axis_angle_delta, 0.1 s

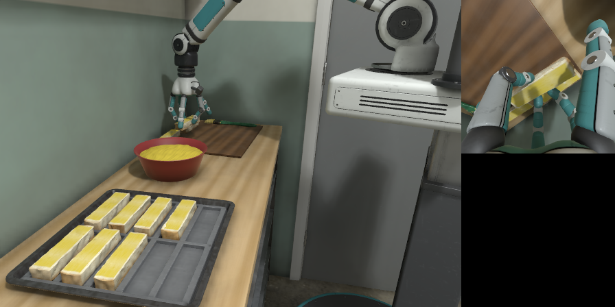R 702 2 911, 0 0 -100, 99 16 0, 35, tips 0 -24 146, 104 -34 137, 15 21 146, -15 21 146, -105 -34 136. Base. Camera -24 902 1205, 49 -80 -34, -85 -52 2

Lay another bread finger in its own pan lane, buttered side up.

position: -1.5 2.1 3.1; rotation: -0.06 0.21 0.98 0.5; gripper: 2.0; thumb: 0.0 0.3 -0.1; index: -0.4 0.1 0.3; middle: -0.1 -0.2 -0.1; ring: 0.2 -0.3 -0.1; little: 0.4 0.2 0.3
base: 0.0 0.0 0.0
